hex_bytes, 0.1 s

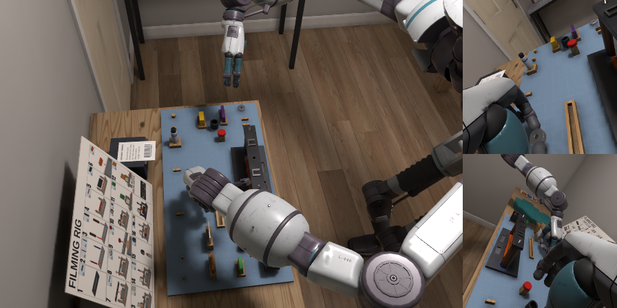R 22 983 1068, -3 98 -21, -16 -21 -96, 48, tips 21 24 153, 33 93 155, 9 93 155. L -74 1121 688, 0 100 0, 49 0 -87, 9, tips 24 -36 133, 26 -78 135, 9 -55 80. Base. Camera 1167, 1 79 61, 100 -1 0

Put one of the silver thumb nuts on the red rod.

8008008008008008009768008008008008008008008008008BE8927197FD7FB772FFF800800800800800800800800800800800800
